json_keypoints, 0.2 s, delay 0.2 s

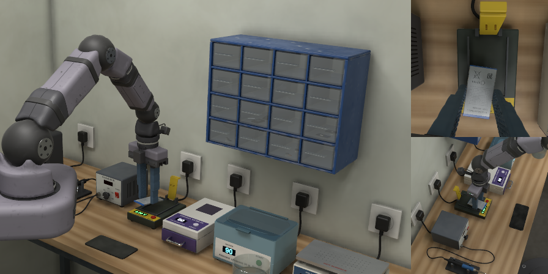R 356 384 75, 2 1 -100, 60 -80 0, 43. Camera 223 -1215 772, 18 94 -30, 98 -17 4
{"arm": {"points": [354.1, 382.6, 194.5, 337.4, 408.9, 74.4, 375.5, 358.4, 74.6]}}

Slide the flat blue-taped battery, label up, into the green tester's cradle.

{"arm": {"points": [388.3, 396.3, 179.7, 368.7, 419.2, 59.6, 411.5, 375.8, 59.9]}}
